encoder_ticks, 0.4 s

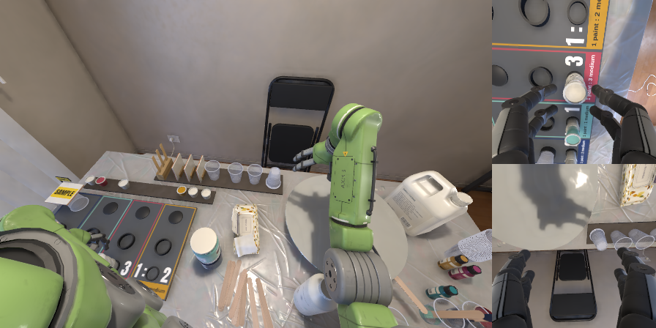R joints -3 -12 89 56 121 147 34, 553 -171 304, 34 2 -94, 0 100 2, 126, tips 18 -74 147, 18 74 147, -18 74 147, -18 -74 147. L joints 68 -35 84 62 56 -143 -11, 212 525 130, 0 0 -100, -100 -2 0, 51, tips 19 34 147, 18 -33 146, -18 -34 147, -18 34 147. Torso joints 685. Base. Camera 109 12 789, 65 9 -75, 14 -99 0
2011,1908,3059,2681,3421,3717,2436,126,18,-74,147,18,74,147,-18,74,147,-18,-74,147,2825,1648,2999,2755,2687,423,1919,51,19,34,147,18,-33,146,-18,-34,147,-18,34,147,685,0,0,2048

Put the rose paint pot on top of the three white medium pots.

2011,1909,3058,2681,3422,3717,2436,126,18,-74,147,18,74,147,-18,74,147,-18,-74,147,2799,1875,2976,2546,2681,429,2012,51,19,33,147,18,-34,146,-18,-34,147,-18,34,147,685,0,0,2048
